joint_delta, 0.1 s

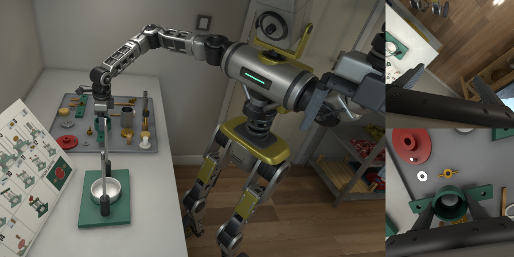R joints 66 76 -89 90 -96 68 48, 394 -456 71, 0 0 -100, -54 -84 0, 68. L joints -22 140 40 72 133 -108 16, 416 342 535, 0 0 -100, 0 100 0, 110. Torso joints 453. Base. Camera 813 385 739, -62 -53 -57, -72 67 17

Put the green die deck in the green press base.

R553534543544517594502490 L500499500501500500500500 B500500500
